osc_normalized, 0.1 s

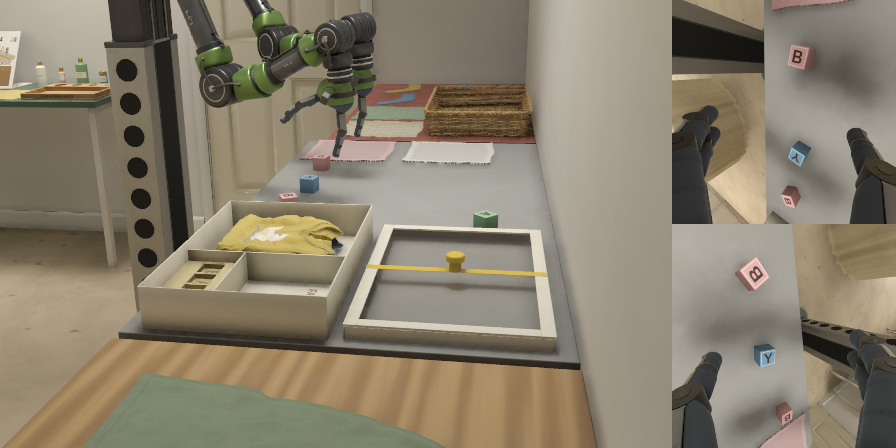R 452 -367 166, -55 4 -84, -83 6 55, 126, tips 0 -74 146, 12 73 146, -12 73 147. L 469 -150 168, -55 4 -84, 83 -6 -55, 126, tips 0 75 145, 12 -73 147, -12 -73 146. Base. Camera 850 -2158 560, -18 93 -32, 98 18 -3

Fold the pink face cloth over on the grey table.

[0.000, 0.000, 0.000, 0.000, 0.000, 0.000, -1.00, 0.000, 0.000, 0.000, 0.000, 0.000, 0.000, 0.000, 0.000, 0.000, 0.000, 0.000, 0.000, 0.000, 0.000, 0.000, -1.00, 0.000, 0.000, 0.000, 0.000, 0.000, 0.000, 0.000, 0.000, 0.000, 0.015, 0.178, -0.006]
